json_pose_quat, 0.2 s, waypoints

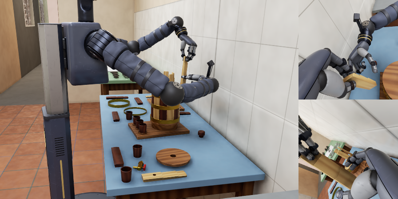R 570 -69 286, -44 90 -1, 89 43 -15, 54, tips 15 12 125, 24 81 125, 7 81 125, -10 41 65, -21 40 59. L 582 -30 380, -17 -8 -98, -45 89 1, 5, tips 15 -34 124, 23 -55 126, 5 -54 125, -10 -43 56, -22 -42 51. Base. Camera -213 -1278 559, 40 87 -27, 91 -41 2
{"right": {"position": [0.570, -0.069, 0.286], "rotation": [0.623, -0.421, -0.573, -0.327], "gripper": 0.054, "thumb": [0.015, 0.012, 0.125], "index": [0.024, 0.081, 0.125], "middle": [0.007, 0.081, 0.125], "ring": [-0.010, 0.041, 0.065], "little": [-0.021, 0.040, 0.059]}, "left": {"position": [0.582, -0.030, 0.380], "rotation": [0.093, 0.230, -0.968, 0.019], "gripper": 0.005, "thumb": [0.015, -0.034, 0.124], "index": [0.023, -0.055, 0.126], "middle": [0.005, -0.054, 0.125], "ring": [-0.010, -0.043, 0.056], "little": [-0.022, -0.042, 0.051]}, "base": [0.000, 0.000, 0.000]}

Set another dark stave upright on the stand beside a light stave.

{"right": {"position": [0.547, -0.095, 0.297], "rotation": [0.592, -0.408, -0.618, -0.317], "gripper": 0.055, "thumb": [0.016, 0.011, 0.125], "middle": [0.007, 0.082, 0.125], "ring": [-0.010, 0.040, 0.065], "little": [-0.022, 0.040, 0.059]}, "left": {"position": [0.577, -0.023, 0.385], "rotation": [0.096, 0.251, -0.963, 0.018], "gripper": 0.000, "thumb": [0.018, -0.056, 0.116], "index": [0.022, -0.044, 0.120], "middle": [0.006, -0.043, 0.119], "ring": [-0.011, -0.042, 0.056]}, "base": [0.000, 0.000, -0.001]}
